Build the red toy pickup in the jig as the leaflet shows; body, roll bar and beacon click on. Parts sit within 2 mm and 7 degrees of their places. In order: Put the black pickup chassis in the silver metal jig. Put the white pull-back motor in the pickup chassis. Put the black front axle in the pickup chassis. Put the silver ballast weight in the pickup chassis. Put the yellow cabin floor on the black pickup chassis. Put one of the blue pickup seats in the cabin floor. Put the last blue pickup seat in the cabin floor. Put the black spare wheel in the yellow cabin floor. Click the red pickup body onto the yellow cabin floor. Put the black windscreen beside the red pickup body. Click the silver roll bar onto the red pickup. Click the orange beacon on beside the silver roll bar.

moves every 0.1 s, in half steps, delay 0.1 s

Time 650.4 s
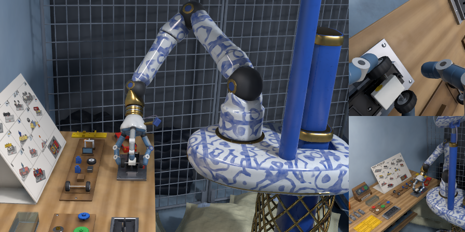C522 R476675593501573432414466462065t500454647i524514644m460525647e522568663

R498506501500502500500
R500506500
R500506500
R500506500
R500506500
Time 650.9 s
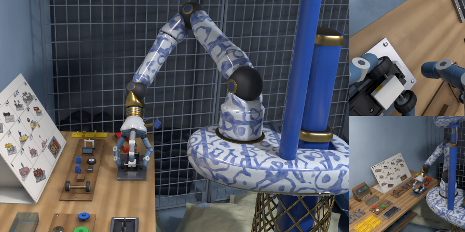C522 R476677593501573432414466462065t500454647i524514644m460525647e522568663

R500506500
R500506500
R500506500
R500504500
hold
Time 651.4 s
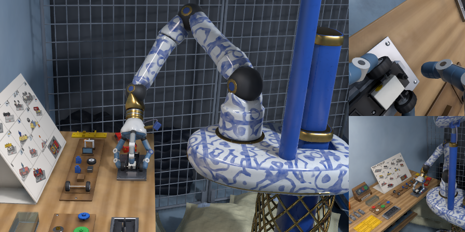C522 R476679593501573432414466462065t500454647i524514644m460526647e521570663

hold
Rt500507499m507492499
Rt500501500m500500501
Rt500499500i501501500m499500500
Rt500498500i502501500m498500500
Rt500497500i503502500m498500500
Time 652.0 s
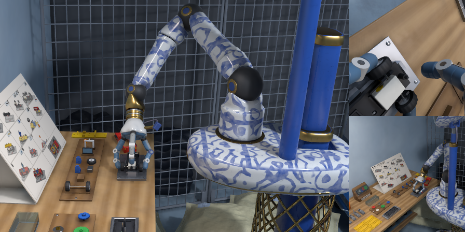C522 R476679593501573432414466462068t500452647i524514644m459528647e521570663

Rt500497500i503502500m497500500
Rt500491500i513507502m492502500
Ri519511503m492502500
Rt500496500i518510502m495501500
Rt500501500m499499500
Ri506503500m502498500
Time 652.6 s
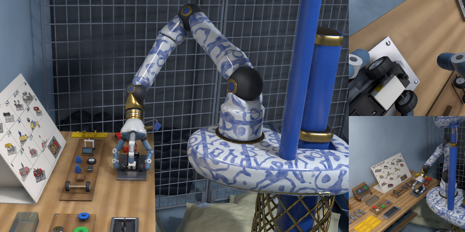C522 R476679593501573432414466462093t500444647i543525647m451529647e521570663

hold
R500488500
R500468500
R491448492
R475434477
